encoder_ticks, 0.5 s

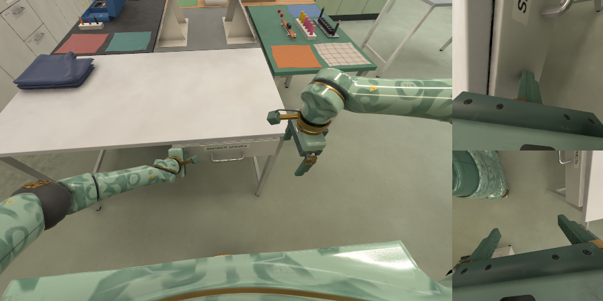R joints 87 54 -97 121 -131 97 -51, 385 -221 977, 0 0 -100, 100 0 0, 110. L joints 50 24 -94 67 6 -37 15, 556 131 738, 69 -18 -70, -71 2 -71, 0. Torso joints 388. Base. Head -5 56. Camera 119 -6 1413, 56 -5 -83, -9 -100 0
3035,2659,946,3428,561,3153,1473,110,2622,2322,973,2809,2121,1623,2220,0,388,0,0,2048,1991,2685

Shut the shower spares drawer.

3034,2658,946,3427,561,3153,1473,110,2633,2306,969,2770,2128,1649,2207,0,388,0,0,2048,1990,2685
